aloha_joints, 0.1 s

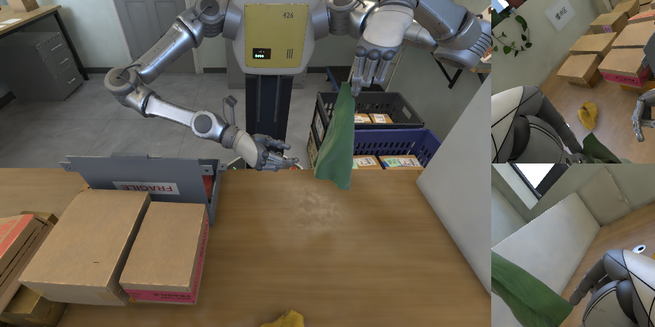R joints 51 52 -69 113 24 -8 121, 596 25 242, -23 93 -29, 97 24 0, 25, tips 14 22 134, 17 79 136, 6 47 81, -11 43 71. L joints 73 56 -36 121 76 -93 47, 612 141 432, 0 0 -100, -89 46 0, 0, tips 17 -42 133, 18 -58 134, 7 -49 68, -11 -46 60. Torso joints 695. Base. Camera 1099 -71 682, -72 -3 -69, -3 100 -1
[1.283, 0.973, -0.623, 2.107, 1.320, -1.625, 0.825, 0.00, 0.017, -0.042, 0.133, 0.018, -0.058, 0.134, 0.007, -0.049, 0.068, -0.011, -0.046, 0.060, 0.883, 0.904, -1.211, 1.979, 0.421, -0.134, 2.114, 0.24, 0.014, 0.022, 0.134, 0.017, 0.079, 0.136, 0.006, 0.047, 0.081, -0.011, 0.043, 0.071, 0.695, 0.000, 0.000, 0.000]

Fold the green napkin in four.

[1.272, 0.975, -0.605, 2.091, 1.359, -1.598, 0.733, 0.00, 0.018, -0.053, 0.130, 0.019, -0.048, 0.130, 0.007, -0.049, 0.068, -0.011, -0.046, 0.060, 0.864, 0.845, -1.190, 1.924, 0.410, -0.145, 2.102, 0.27, 0.014, 0.020, 0.134, 0.016, 0.081, 0.136, 0.006, 0.047, 0.080, -0.011, 0.043, 0.071, 0.695, 0.000, 0.000, 0.000]
